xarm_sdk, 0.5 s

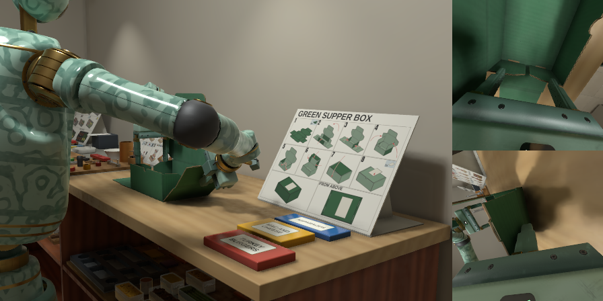R 492 -178 69, 4 83 -56, -3 -56 -83, 0. L 505 141 93, 0 0 -100, -100 4 0, 90. Base. Camera -249 -1223 327, 61 78 -13, 79 -62 0
right.set_servo_cartesian([492.4, -177.7, 68.5, -123.9, 0.2, -2.6])
right.set_gripper_position(0)
left.set_servo_cartesian([504.8, 140.7, 92.5, 179.9, 0.0, -92.4])
left.set_gripper_position(692)
base.move(0.0, 0.0, 0.0)

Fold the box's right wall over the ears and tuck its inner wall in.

right.set_servo_cartesian([493.6, -166.7, 85.3, -125.4, 0.5, -2.6])
right.set_gripper_position(1)
left.set_servo_cartesian([505.1, 141.5, 82.0, 178.8, 0.0, -92.4])
left.set_gripper_position(695)
base.move(-0.1, -0.1, 0.0)
